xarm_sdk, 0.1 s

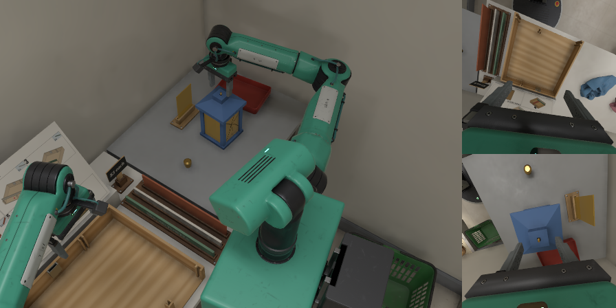R 464 -611 249, -1 -1 -100, 96 -27 0, 68. L 489 108 414, 0 0 -100, 0 100 0, 110. Base. Camera -16 390 1316, 24 -56 -79, -91 -41 1
right.set_servo_cartesian([464.3, -611.1, 248.5, -179.8, 0.5, 74.4])
right.set_gripper_position(523)
left.set_servo_cartesian([489.0, 108.4, 413.9, 179.9, -0.1, -180.0])
left.set_gripper_position(850)
base.move(0.0, 0.0, 0.0)

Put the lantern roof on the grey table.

right.set_servo_cartesian([463.8, -610.7, 225.2, -179.7, 0.4, 74.9])
right.set_gripper_position(492)
left.set_servo_cartesian([488.9, 108.4, 413.9, 180.0, 0.0, -180.0])
base.move(0.1, 0.0, 0.0)
